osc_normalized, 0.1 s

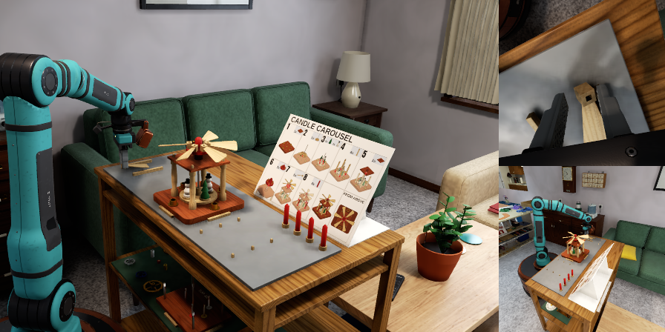R 495 383 37, 0 0 -100, 25 97 0, 34. Base. Camera -205 -1133 675, 61 70 -36, 77 -64 4

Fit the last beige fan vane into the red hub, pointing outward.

[-0.001, -0.013, -0.001, -0.001, 0.001, 0.043, 0.39, 0.000, 0.000, 0.000]
